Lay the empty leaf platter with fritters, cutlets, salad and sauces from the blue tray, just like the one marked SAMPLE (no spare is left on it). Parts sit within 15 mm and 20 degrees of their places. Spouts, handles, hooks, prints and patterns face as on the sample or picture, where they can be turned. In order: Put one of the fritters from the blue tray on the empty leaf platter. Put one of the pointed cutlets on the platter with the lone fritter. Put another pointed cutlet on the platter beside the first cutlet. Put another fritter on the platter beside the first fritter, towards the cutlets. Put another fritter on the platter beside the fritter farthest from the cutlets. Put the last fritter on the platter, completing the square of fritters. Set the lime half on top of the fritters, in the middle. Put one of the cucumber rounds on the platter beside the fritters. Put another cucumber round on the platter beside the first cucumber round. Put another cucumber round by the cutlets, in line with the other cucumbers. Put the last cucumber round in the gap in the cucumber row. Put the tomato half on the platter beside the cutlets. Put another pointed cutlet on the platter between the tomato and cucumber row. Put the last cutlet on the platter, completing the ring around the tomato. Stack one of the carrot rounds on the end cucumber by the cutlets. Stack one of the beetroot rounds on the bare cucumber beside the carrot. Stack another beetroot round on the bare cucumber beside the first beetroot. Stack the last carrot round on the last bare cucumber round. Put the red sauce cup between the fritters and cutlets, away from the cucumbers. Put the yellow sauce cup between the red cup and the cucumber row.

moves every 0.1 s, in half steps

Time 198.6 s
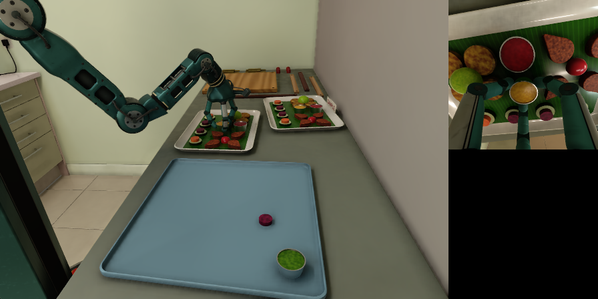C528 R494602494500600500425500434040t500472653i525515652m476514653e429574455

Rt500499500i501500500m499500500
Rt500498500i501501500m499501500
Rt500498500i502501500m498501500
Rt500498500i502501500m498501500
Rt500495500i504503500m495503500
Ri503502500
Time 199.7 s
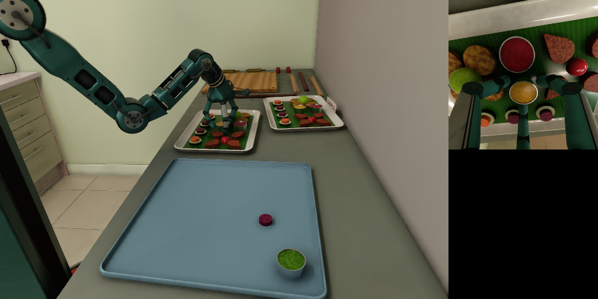C528 R494602494500600500425500434053t500466653i530517652m470517653e429574455

R500480500
R500460500
R500442498t500498500i502501500m498501500
R501418490t500492500i507504500m494504500
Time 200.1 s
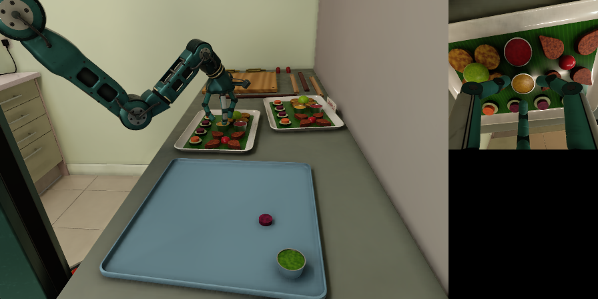C528 R494593494500600500425500434055t500464653i531518652m469518653e431573456

R505402478t500487500i511507500m489506500
R507404451t500484500i514508500m486508500
R509420427
R514450403500498500500
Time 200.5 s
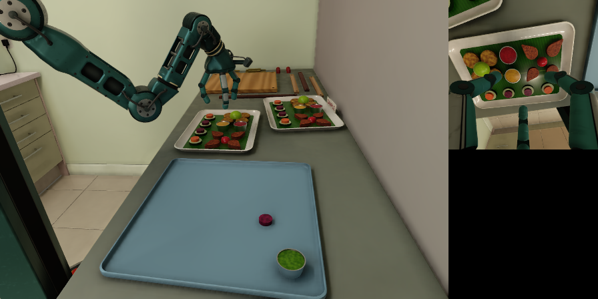C528 R496575483501600500425501434087t500448653i545526653m455526653e440566455

R515478389
R514494383
R514500385
R514502387
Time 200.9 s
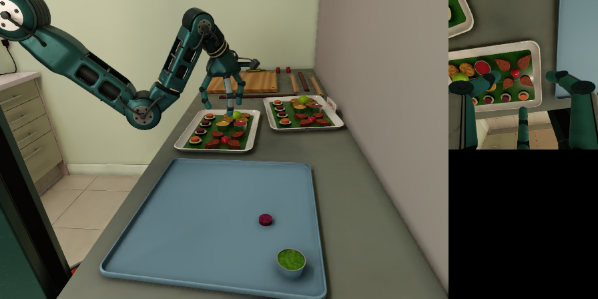C528 R499573459501600501426501433089t500447653i546526652m454526653e443567442

R515504393
R512506409498498500500
R509508429
R505510458
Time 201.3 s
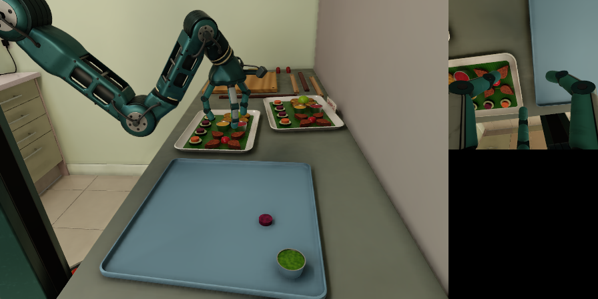C528 R501575441500600500426500432089t500447653i546526652m454526653e444567431

R503510478
R501506492
hold
hold
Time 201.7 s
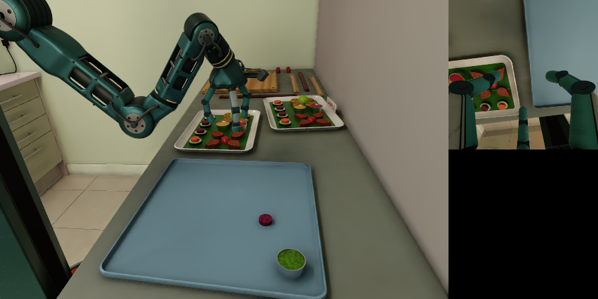C528 R501576439500600500426500432089t500447653i546526652m454526653e444567430

hold
hold
hold
hold
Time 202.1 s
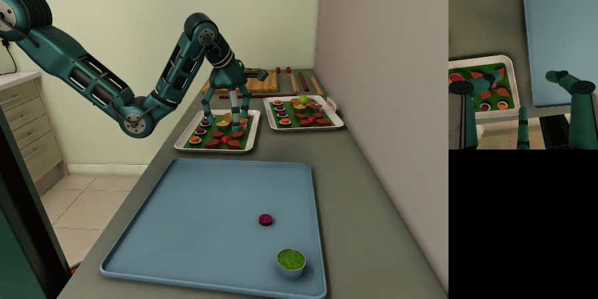C528 R501576439500600500426500432089t500447653i546526652m454526653e444567430

hold
hold
hold
hold
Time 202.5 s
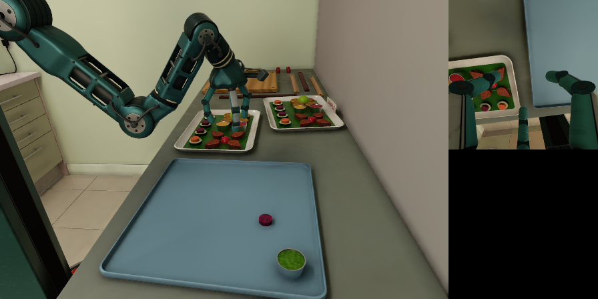C528 R501576439500600500426500432089t500447653i546526652m454526653e444567430

done
